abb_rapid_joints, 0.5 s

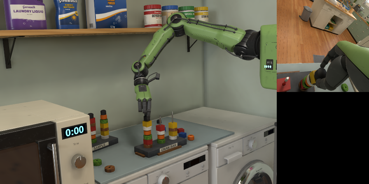R joints -47 123 91 40 72, 463 -373 181, 0 0 -100, 44 90 0, 18, tips 12 23 124, 18 68 125, 7 44 70, -10 41 62. Torso joints 773. Base. Camera 1114 745 508, -47 -86 -17, -87 49 -5
MoveAbsJ [-46.5,123.3,91.0,39.5,72.3], vmax, fine, tool0;
g_MoveTo 18.1;
Set_thumb [12.5,22.7,124.2];
Set_index [17.6,67.8,125.4];
Set_middle [6.5,43.8,70.1];
Set_ring [-10.3,41.3,62.4];
Set_torso [772.9];
Set_base [0.0,0.0,0.0];

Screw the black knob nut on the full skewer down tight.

MoveAbsJ [-46.5,123.3,91.1,39.5,72.3], vmax, fine, tool0;
g_MoveTo 0.0;
Set_thumb [5.0,39.1,123.2];
Set_index [25.8,50.8,123.4];
Set_middle [6.5,43.7,70.2];
Set_ring [-10.3,41.3,62.5];
